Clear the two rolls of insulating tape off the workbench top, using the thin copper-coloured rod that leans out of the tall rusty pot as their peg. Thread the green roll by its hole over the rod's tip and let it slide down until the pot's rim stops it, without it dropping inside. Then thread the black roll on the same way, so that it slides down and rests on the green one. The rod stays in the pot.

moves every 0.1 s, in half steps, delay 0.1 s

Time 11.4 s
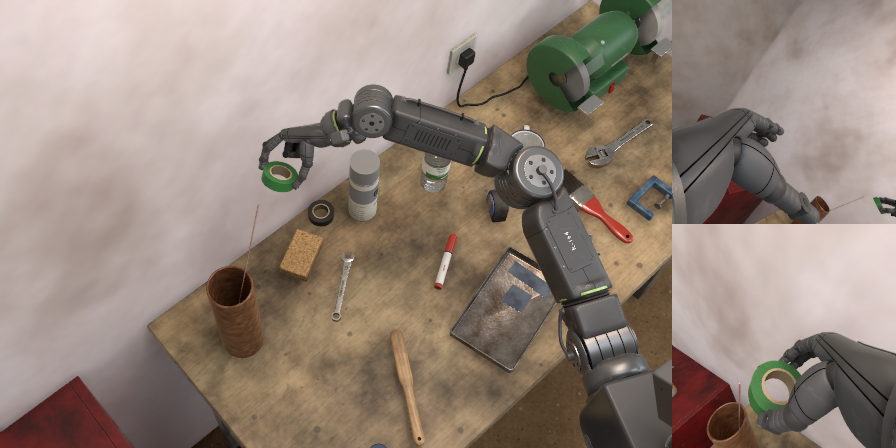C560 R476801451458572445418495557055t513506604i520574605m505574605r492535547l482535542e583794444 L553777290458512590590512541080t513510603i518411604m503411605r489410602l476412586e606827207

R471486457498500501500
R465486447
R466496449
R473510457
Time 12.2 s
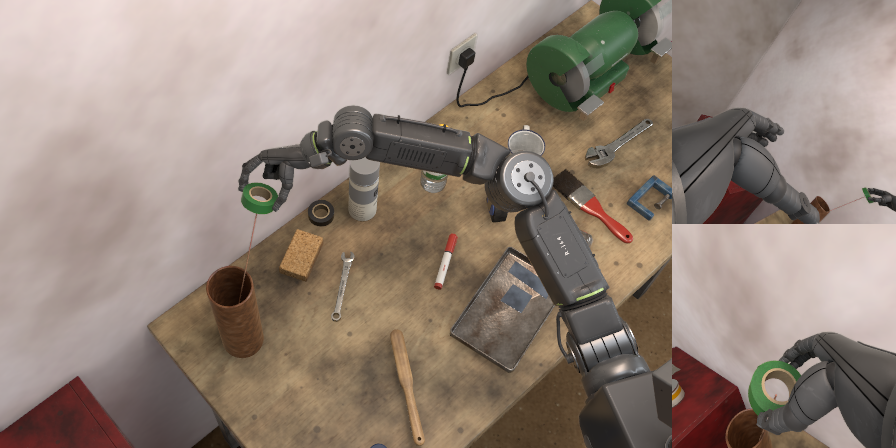C560 R467803440458572445418496557055t513506604i520574605m505574605r492535547l482535542e577791440 L553777290458512590590512541080t513510603i518411604m503411605r489410602l476412586e606827207

R493558486
R489574483
R488590479
R485600478
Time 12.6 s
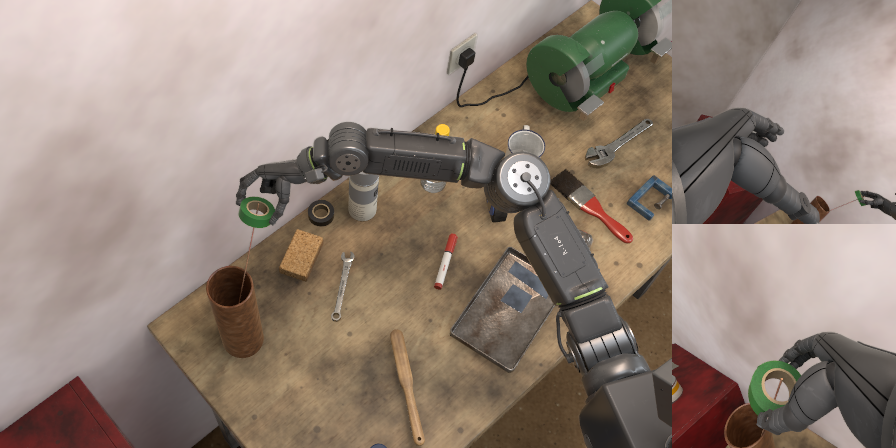C560 R465813438458572445418496557055t513506604i520574605m505574605r492535547l482535542e577795441 L553777290458512590590512541080t513510603i518411604m503411605r489410602l476412586e606827207

R483604477
R483604477
R485602476t502518498i499493500r499501500
R486594480
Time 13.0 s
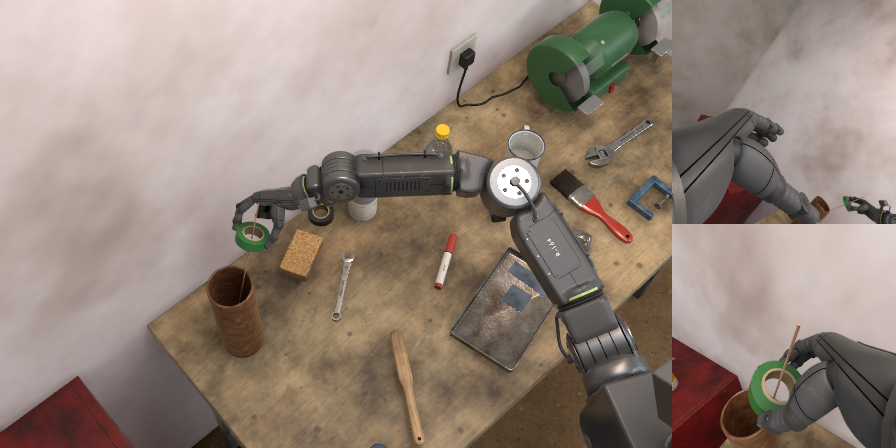C560 R461831434458572445418496557055t513506604i520574605m505574605r492536547l482535542e574799441 L553777290458512590590512541080t513510603i518411604m503411605r489410602l476412586e606827207

R489576483
R493556486
R498532490
Rt500518499
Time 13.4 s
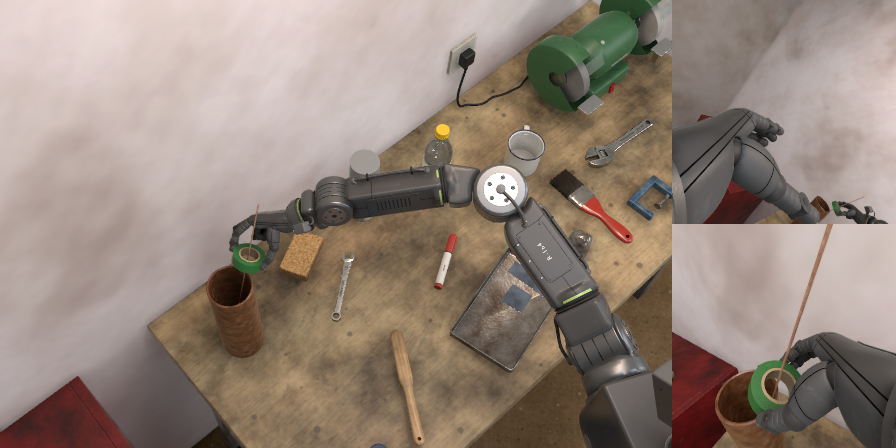C560 R459843431458572445418496557055t514506604i520574605m505574605r491536547l482535542e571802441 L553777290458512590590512541080t513510603i518411604m503411605r489410602l476412586e606827207

hold
R504498499
hold
hold
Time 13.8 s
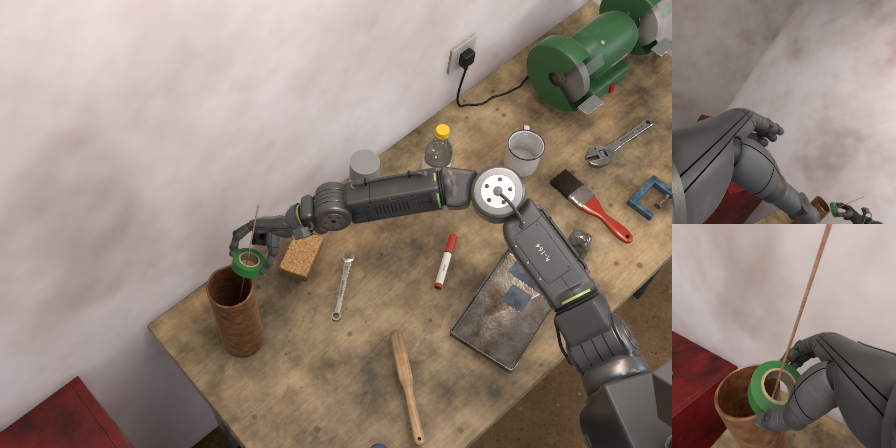C560 R459844431458572445418496557055t514506605i520574605m505574605r491536547l482535542e571803440 L553777290458512590590512541080t513510603i518411604m503411605r489410602l476412586e606827207

Rt499518498
R504496499t499509500i500497501m500494500
Rt501500500i500500501m500499500
R506494498t501499500i500501500m500501500
Rt501499500i500502499m500502500
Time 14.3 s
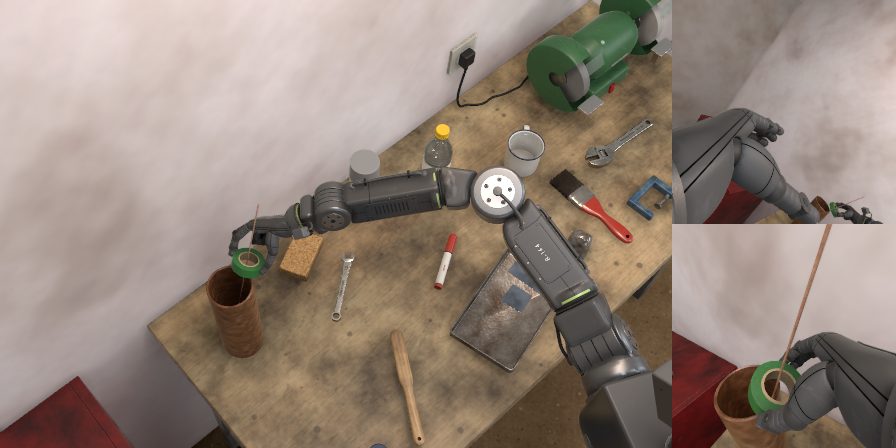C560 R459844431458572445418496557057t514505605i520575606m505574605r491536547l482535542e571802440 L553777290458512590590512541080t513510603i518411604m503411605r489410602l476412586e606827207

Rt500499500i500502499m500502500
R504496499t500498500i500503500m500503500
Rt500492500i500508500m500508500r500498502l500499503
Rt499487499i500509500m500512500r500498503l500499502
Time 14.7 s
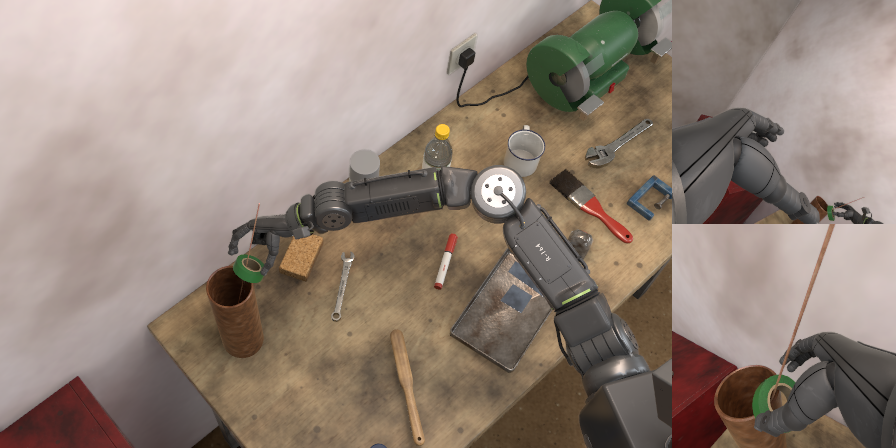C560 R459844431458572445418496557063t514503605i520578605m505578605r491536547l482535543e571802440 L553777290458512590590512541080t513510603i518411604m503411605r489410602l476412586e606827207

Rt499489499i500507500m500511500r500498506l501498505
Rt499493499i500505499m500506500l500499502
Ri500503499r500500502
Rr500500502l500500501
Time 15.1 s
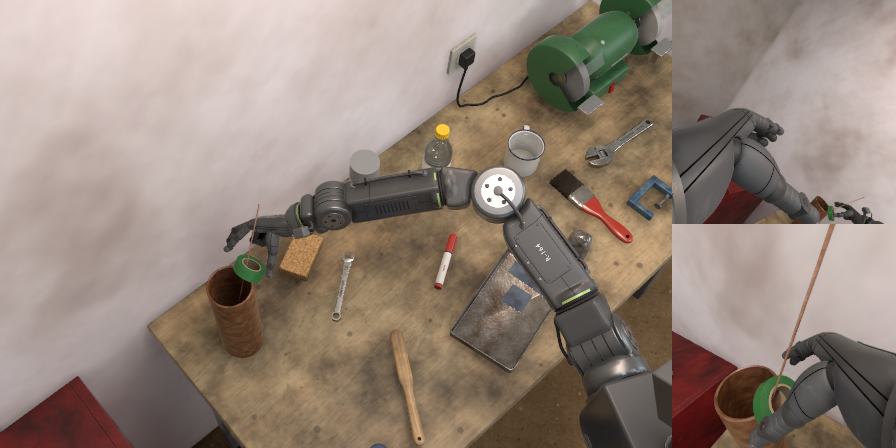C560 R459844431458572445418496557081t513490603i520587605m505589605r491534553l482533547e571802440 L553777290458512590590512541080t513510603i518411604m503411605r489410602l476412586e606827207

hold
Re501508502
R508498504r500500502l501500501
R516502515l501500501
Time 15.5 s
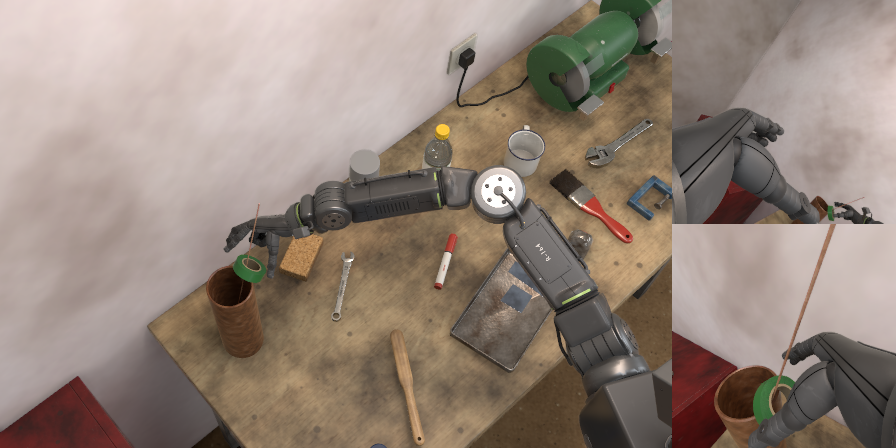C560 R459844431458572445418496557081t513489603i520587605m505589605r491534554l482533548e571803441 L553777290458512590590512541080t513510603i518411604m503411605r489410602l476412586e606827207

R532506533l500500501
R551510551l500500501
R575514564501502497500l500500501e570588551
R591522562507508489500e578654548
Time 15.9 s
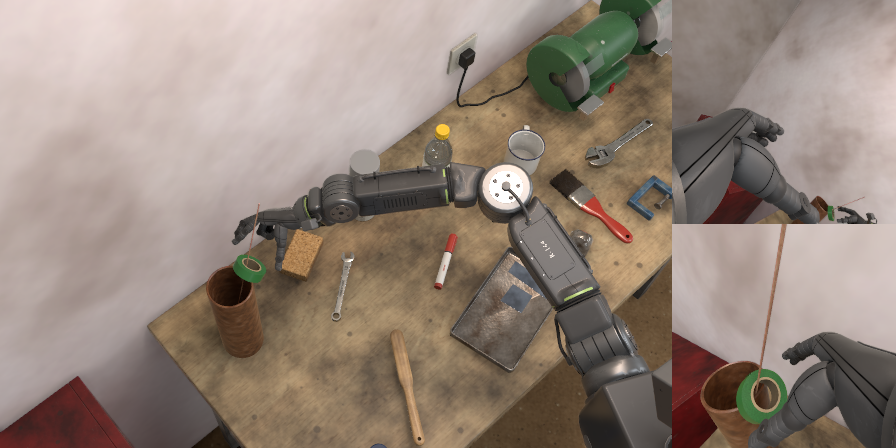C560 R465846439458572445418496557081t513489603i520587605m505589605r491534556l482533549e578810446 L553777290458512590590512541080t513510603i518411604m503411605r489410602l476412586e606827207

R596534558510516481500e566684529
R594548557516524473500
R589564561519528470500
R579578564522530466500
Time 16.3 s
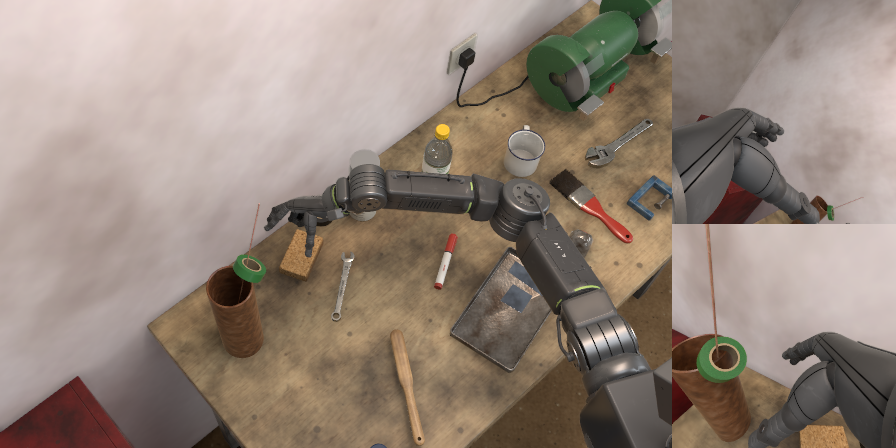C560 R480853448462580454424501565081t513489603i520587605m505589605r491534556l482533550e588836450 L553777290458512590590512541080t513510603i518411604m503411605r489410602l476412586e606827207

R568590569521530464500
R557598573521530464500
R546604577518528463500
R536608579519528465500
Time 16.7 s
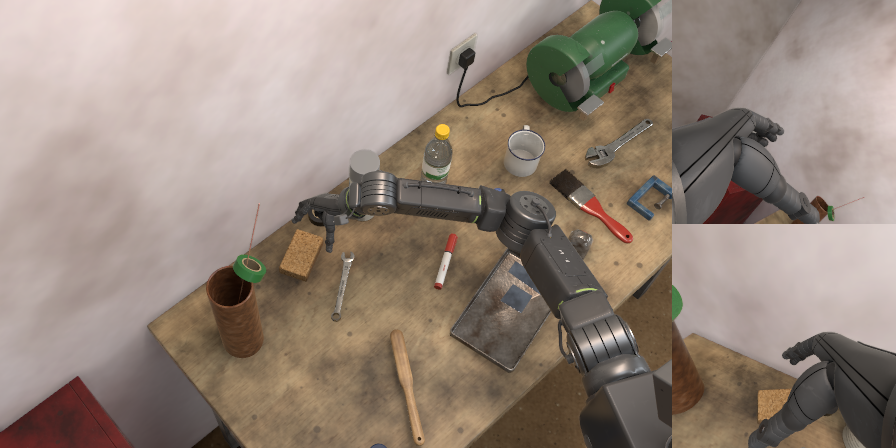C560 R490869460472591469437507577081t513489603i520588605m505589605r491534556l482533550e592841450 L553777290458512590590512541080t513510603i518411604m503411605r489410602l476412586e606827207

R527604578519526465500e475454503
R521598573518526468500e461442499
R521586573517524472500e457468493
R518578577516524475500e453520477
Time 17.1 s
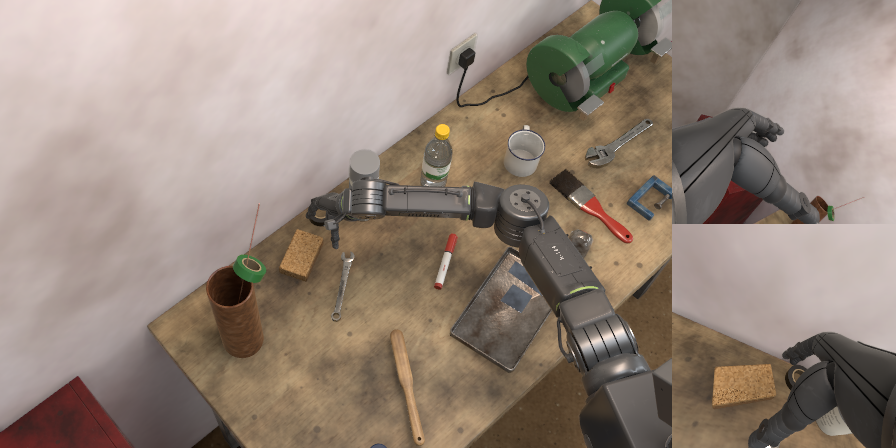C560 R493886473486597480450510586081t513489603i520588605m505589605r491534556l482533550e587835450 L553777290458512590590512541080t513510603i518411604m503411605r489410602l476412586e606827207

R515576575517520477500
R507566564513516478500
R501554549511512483500
R499532530507508489500
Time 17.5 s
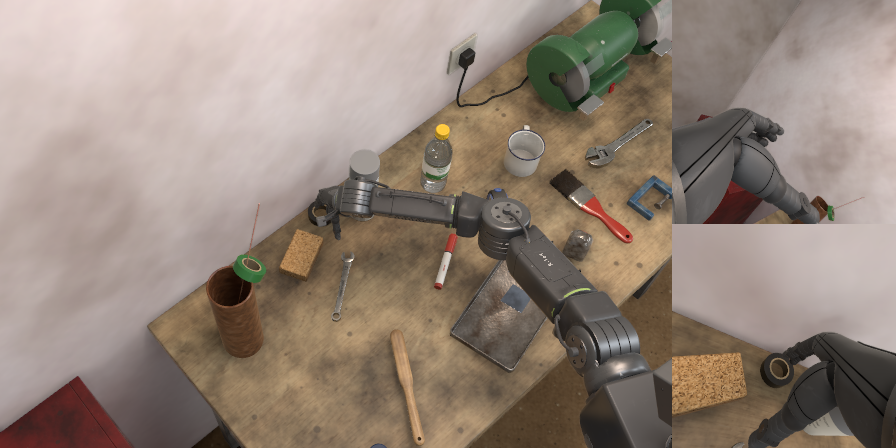C560 R495897485496599488460509591081t513489603i520588605m505589605r491534556l482533550e578843444 L553777290458512590590512541080t513510603i518411604m503411605r489410602l476412586e606827207

hold
R501504504
hold
hold
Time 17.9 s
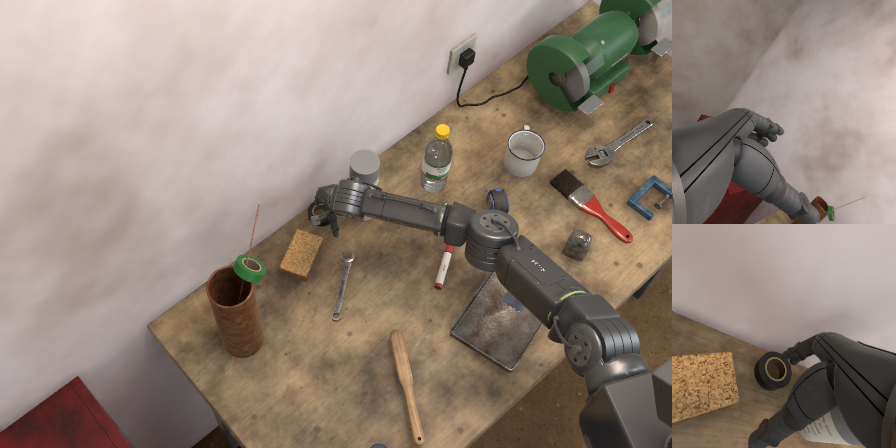C560 R495900487498599490462509592081t513489603i520588605m505589605r491534556l482533550e575845441 L553777290458512590590512541080t513510603i518411604m503411605r489410602l476412586e607827207

hold
hold
R503498497
hold
hold
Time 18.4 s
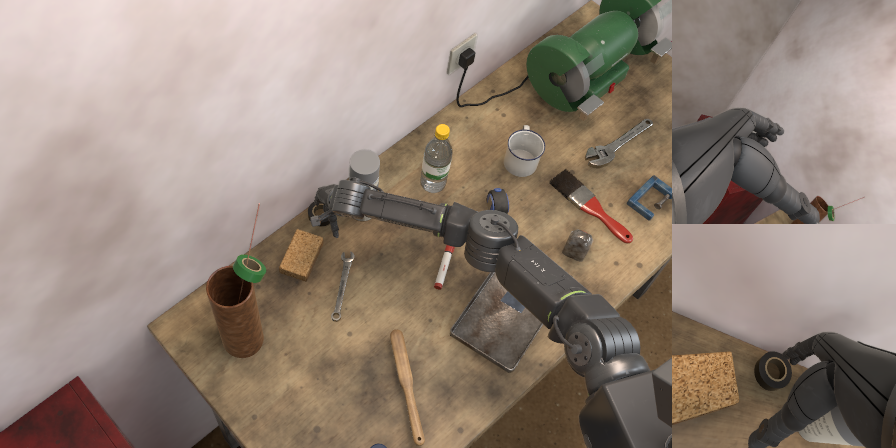C560 R495900487498600490462508592081t513489603i520588605m505589605r491534556l482533550e575845441 L553777290458512590590512541080t513510603i518411604m503411605r489410602l476412586e606827207

hold
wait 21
R504508499
R504520500
R504534500
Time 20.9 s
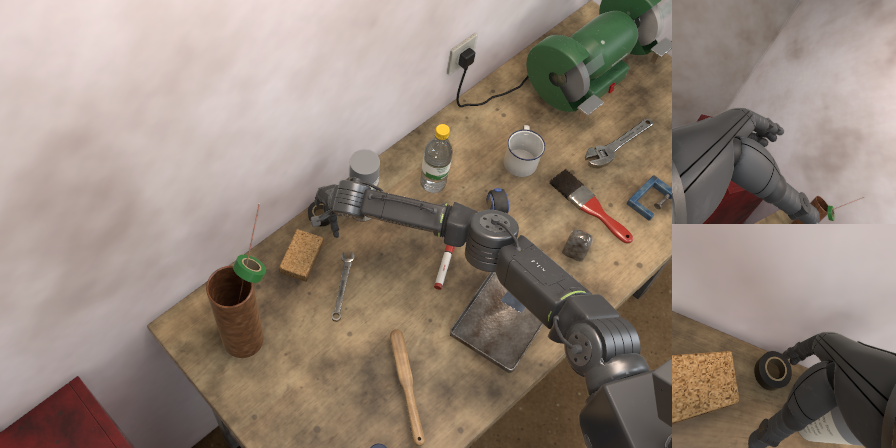C560 R495901487498599490462508592081t513489603i520588605m505589605r491534556l482533550e575846441 L553777290458512590590512541080t513510603i518411604m503411605r489410602l476412586e606827207

R504542500
R504544499
R504540499
R504536499
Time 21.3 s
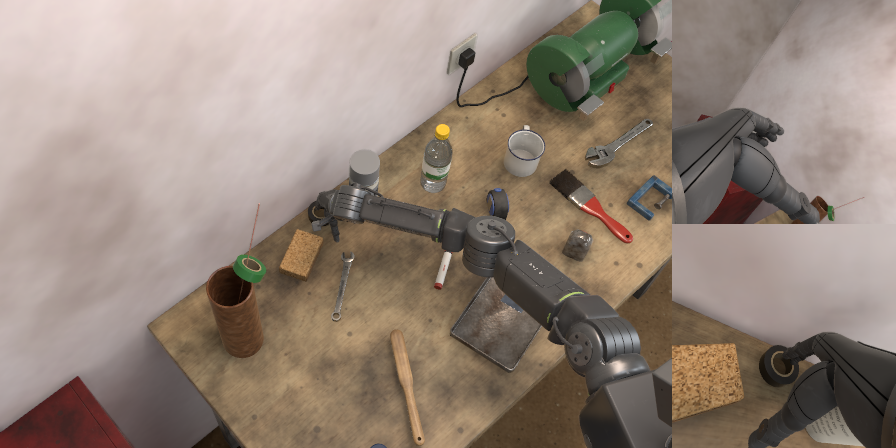C560 R495907488498599490462509592081t513489603i520588605m505589605r491534556l482533550e573849439 L553777290458512590590512541080t513510603i518411604m503411605r489410602l476412586e606827207

R504530499
R504520499
hold
hold
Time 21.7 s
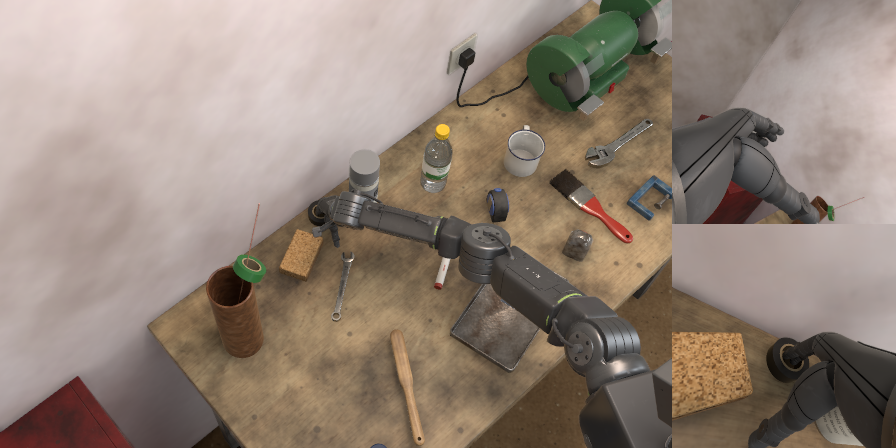C560 R495912488498599490462509592081t513489603i520588605m505589605r491534556l482533550e572851437 L553777290458512590590512541080t513510603i518411604m503411605r489410602l476412586e606827207

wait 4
R502496499
hold
hold
hold
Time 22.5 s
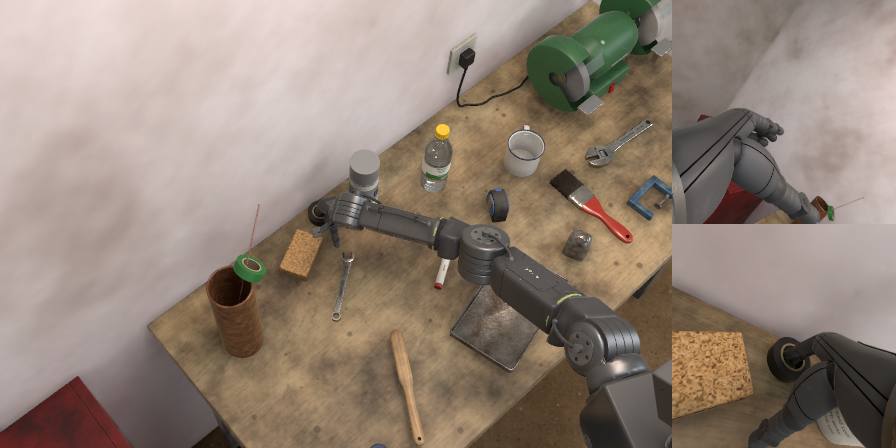C560 R495912488498599490462508592081t513489603i520588605m505589605r491534556l482533550e571851437 L553777290458512590590512541080t513510603i518411604m503411605r489410602l476412586e606827207

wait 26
R507498489
R511498479499498498500
R516498464
R521496454
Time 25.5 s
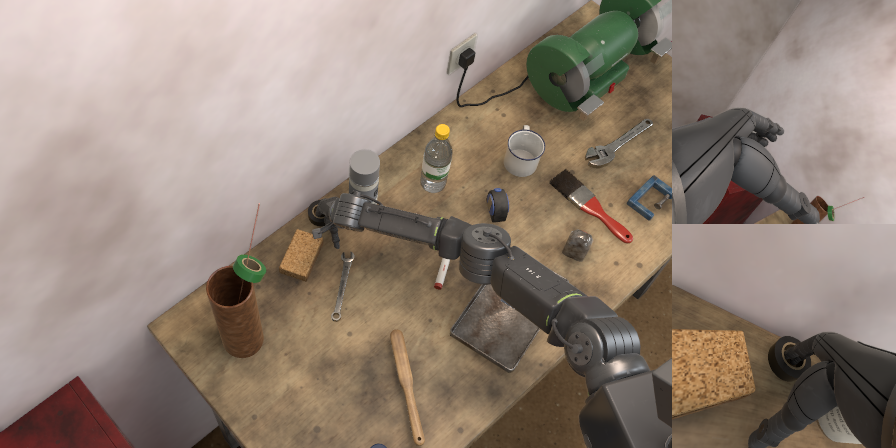C560 R496913486499600490462509592081t513489603i520588605m505589605r491534556l482533550e574851439 L553777290458512590590512541080t513510603i518411604m503411605r489410602l476412586e606827207

R524498449
R524496450
R518498463
hold
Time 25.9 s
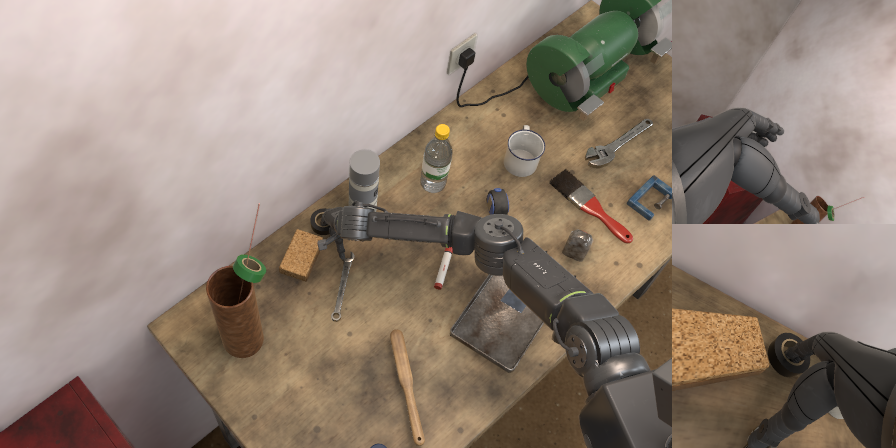C560 R499912479499600490462508592081t513489603i520588605m505590605r491534556l482533550e581849443 L553777290458512590590512541080t513510603i518411604m503411605r489410602l476412586e606827207

hold
hold
hold
hold
hold
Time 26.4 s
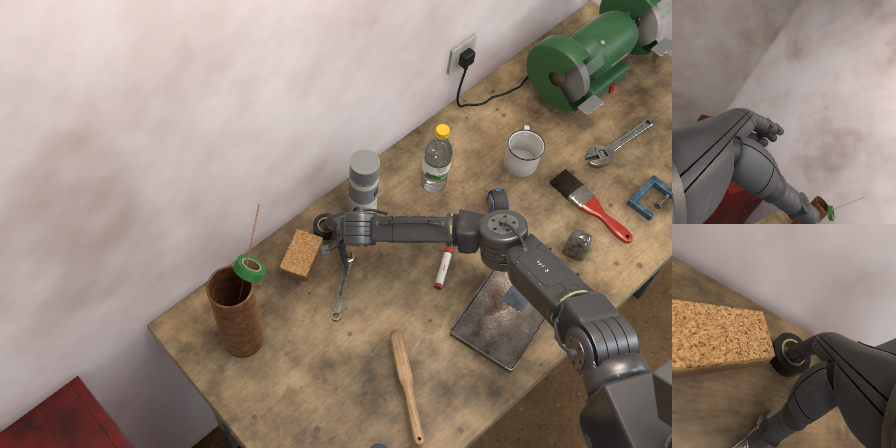C560 R500913477499599490462509592081t513489603i520588605m505590605r491534556l482533550e582849444 L553777290458512590590512541080t513510603i518411604m503411605r489410602l476412586e606827207

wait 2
R500482500501502502500
R500466504
R497456514501502504500
R494460524503500503500
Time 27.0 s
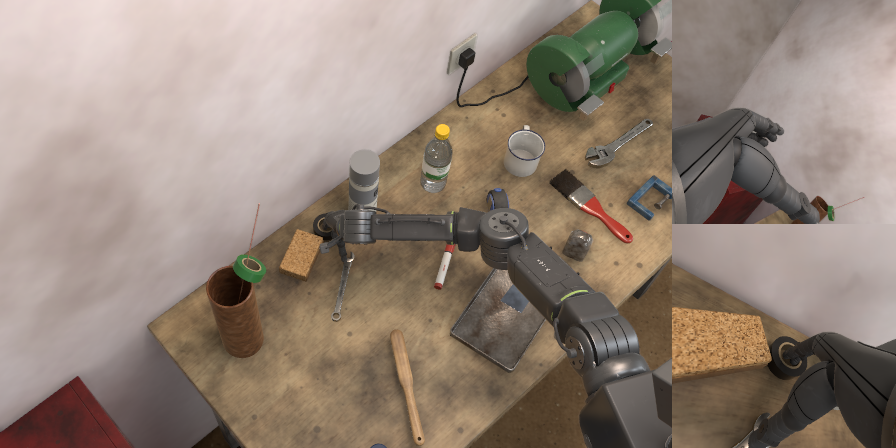C560 R499909478498599490462508592081t513489603i520588605m505590605r491534556l482533550e582847444 L553777290458512590590512541080t513510603i518411604m503411605r489410602l476412586e606827207

R489470538506500504500
R481484547508500504500
R480500550510500503500
R483512545510500503500
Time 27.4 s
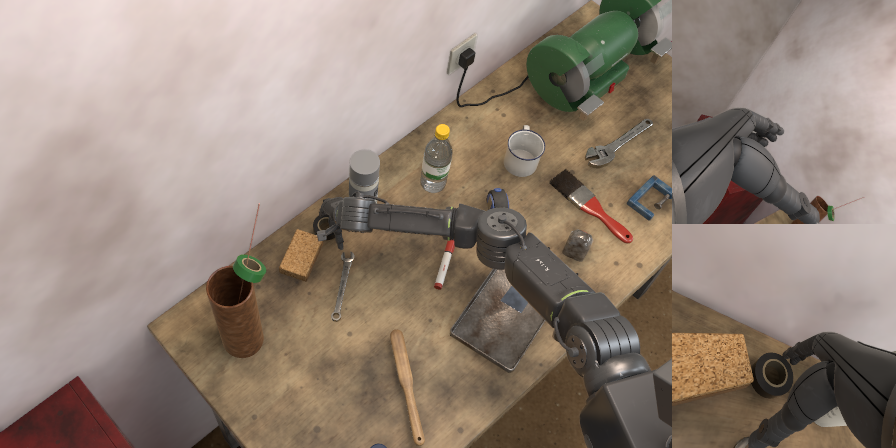C560 R496906485496600493462505592081t513489603i520588605m505590605r491534556l482533550e578848442 L553777290458512590590512541080t513510603i518411604m503411605r489410602l476412586e606827207

R489524534510500503500
R495532521508500504500t500504502i500498501m500497500
R499536509m500496500
R501534502t500503501
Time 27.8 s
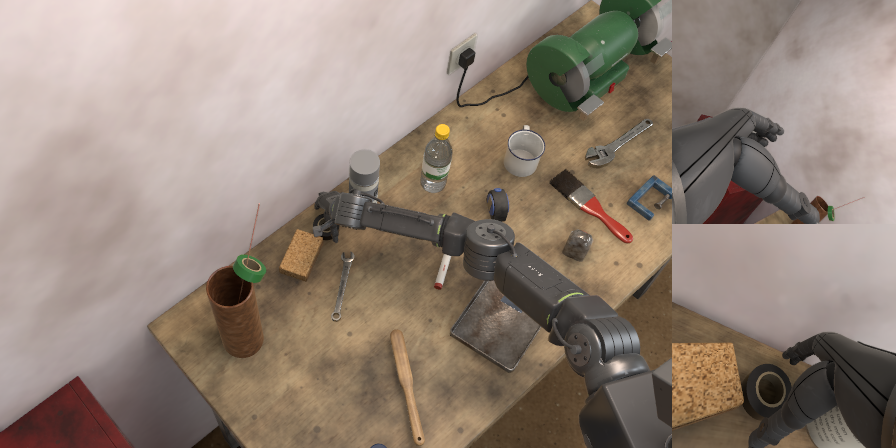C560 R494910490495600497462501593081t513491604i520587605m505588605r491534556l482533550e574850439 L553777290458512590590512541080t513510603i518411604m503411605r489410602l476412586e606827207

hold
R501510497
hold
hold
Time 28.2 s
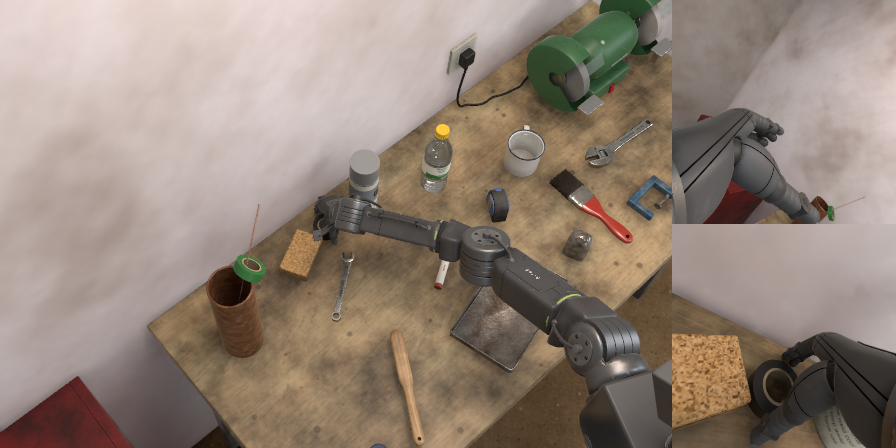C560 R494914490495600498462500593080t513493604i520586605m505586605r491534556l482533550e572852437 L553777290458512590590512541080t513510603i518411604m503411605r489410602l476412586e606827207

R504498499
hold
Rt500506500i500495500m500495500
Rt500511500i500490500m500489500
Rt500511500i500490500m500489500
Rt500510500i500490500m500489500
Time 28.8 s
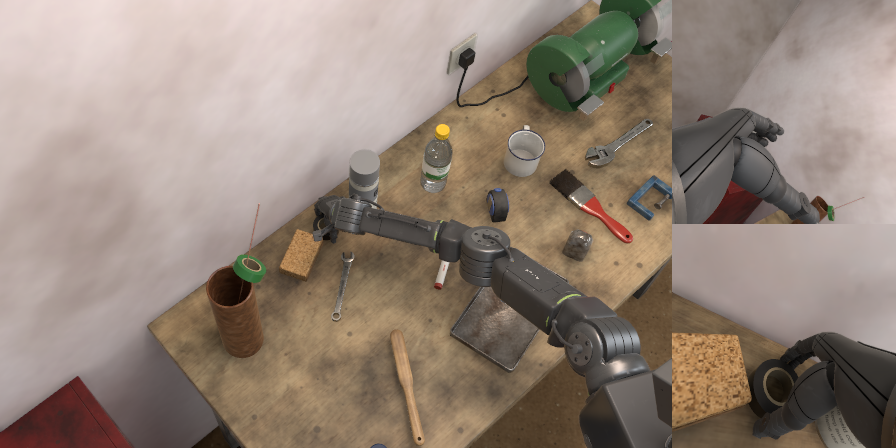C560 R494914490495600498462500593061t513503605i520577606m505576605r491534556l482533550e572852437 L553777290458512590590512541080t513510603i518411604m503411605r489410602l476412586e606827207

Rt500503500i500499500m500498500
Rt500509500i500497500m500497499r500500498l501500499
Rt501517499i500494500m500494499l501500498
Rt501519499i500492500m500492499r500500497
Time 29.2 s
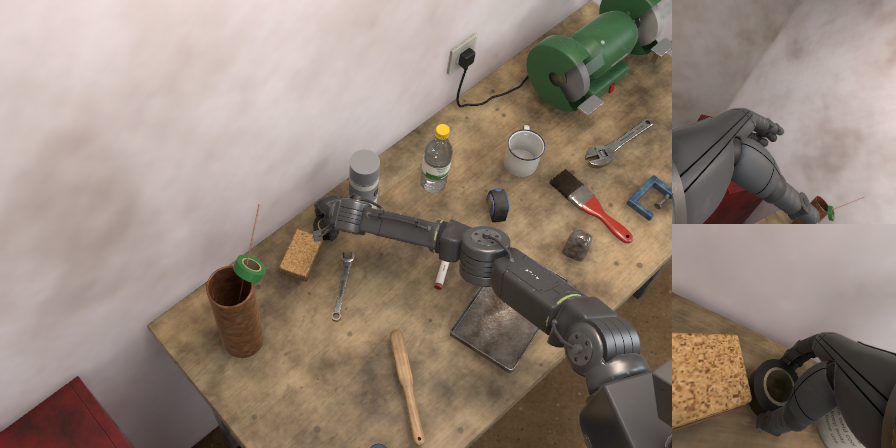C560 R494914490495600498462500593056t513506605i520575606m505574605r491534554l482533549e572852437 L553777290458512590590512541080t513510603i518411604m503411605r489410602l476412586e606827207

R504488499t501519499i499490500m500490499l501500498
R504472499t501518498m500489498r500500498l500500498
R501442497r500500498
R500410494m500490499r500500498l500500498
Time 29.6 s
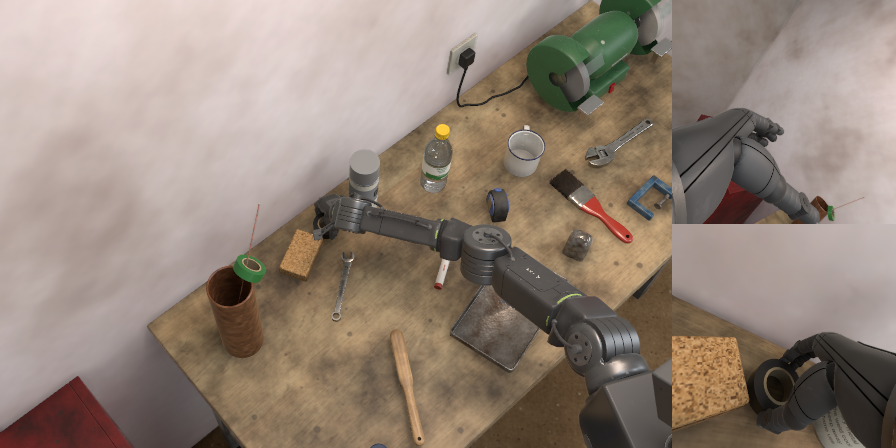C560 R494910490495600498462500593055t513506605i520574606m505573605r491533552l482533546e574851438 L553777290458512590590512541080t513510603i518411604m503411605r489410602l476412586e606827207

R498382488498496505500
R495366476493490511500r500500498l500501498e542428549
R492358467487482518500
R489358459484480521500r500501498
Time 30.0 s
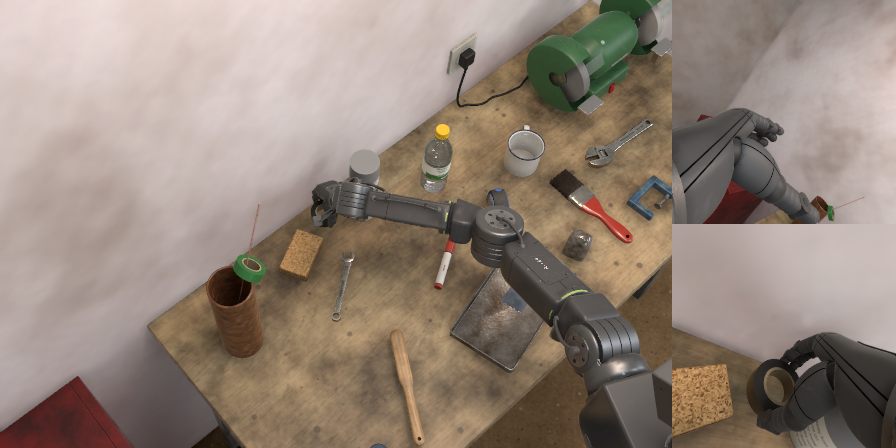C560 R493891487490599495459500591055t513506605i520574606m505573605r492533550l482534544e580841446 L553777290458512590590512541080t513510603i518411604m503411605r489410602l476412586e606827207

R484358452483478523500e538410533
R483362449483476523500e529442521
R480362448483476523500r500501499l500501499e521480509
R484360451483476523500
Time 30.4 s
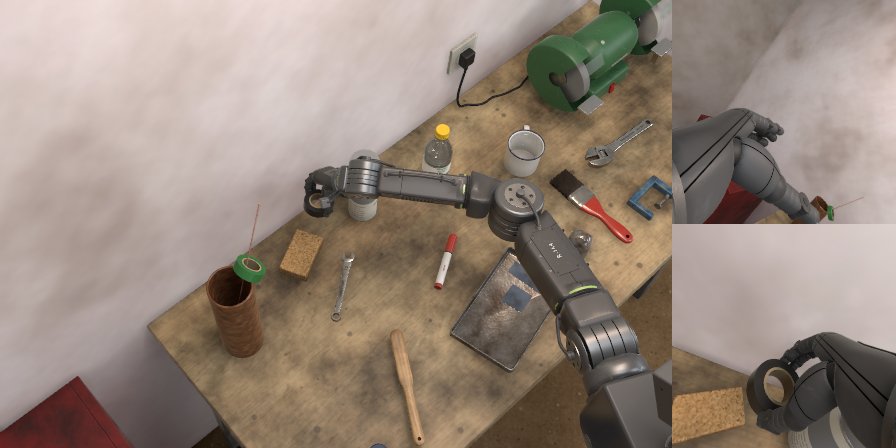C560 R489869480479597484447502585055t513506605i520574606m505573605r492534548l482534544e585830450 L553777290458512590590512541080t513510603i518411604m503411605r489410602l476412586e606827207

R485360454483478523500
R485360454483478523500
R484360452483478523500t500519498r500501499
R484360452483478523500
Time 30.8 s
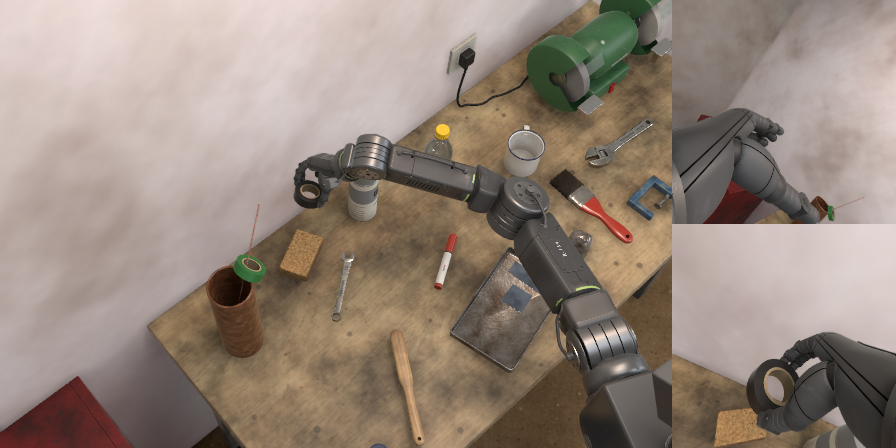C560 R486847472470591472437503577055t513506605i520574606m505573605r492535548l482535543e585828450 L553777290458512590590512541080t513510603i518411604m503411605r489410602l476412586e606827207

R484360452483478523500
R484362452483476523500
R484362452484478525500
R481366449484478525500
